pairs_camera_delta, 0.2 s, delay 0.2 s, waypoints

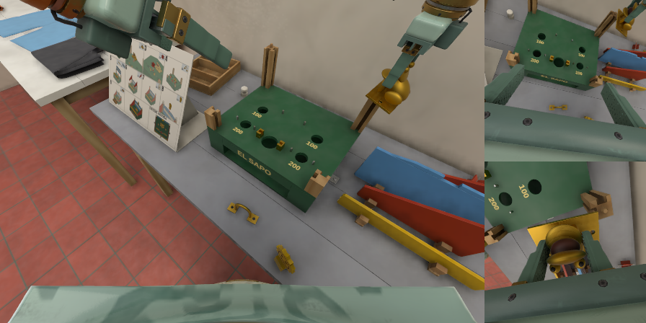R 342 -189 438, -2 57 82, 73 -55 40, 47. L -71 -152 263, 53 -2 85, 76 45 -47, 110. Base. Head 0 54. Camera 571, 0 -58 -81

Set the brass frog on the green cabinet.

R: position x=-69 y=-28 z=+18 rotation rx=+2.0 ry=-14.0 rz=-25.0 grip=-10 | L: position x=+0 y=+1 z=-1 rotation rx=+0.0 ry=+0.1 rz=+0.0 | base forward=+0 left=-1 turn_left=+0.1 | head pan=-0.7 tilt=-0.1
